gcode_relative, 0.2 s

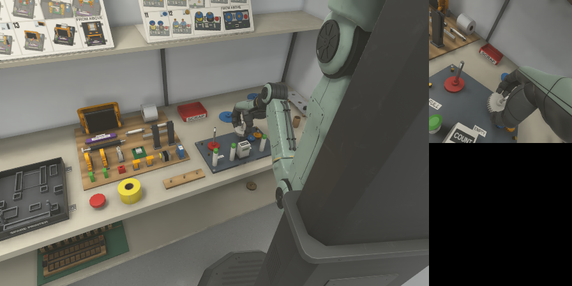R 499 60 74, 0 0 -100, 94 34 0, 47, tips 19 22 149, 31 88 150, 9 88 150, -13 51 67. Base. Camera -332 297 747, 74 -11 -67, -10 -99 6

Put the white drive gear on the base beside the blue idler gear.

G91 G1 X0.3 Y0.2 Z-23.0 A0.0 B0.0 C0.0 S31.9
M100 (thumb) 1.0 0.6 -0.8
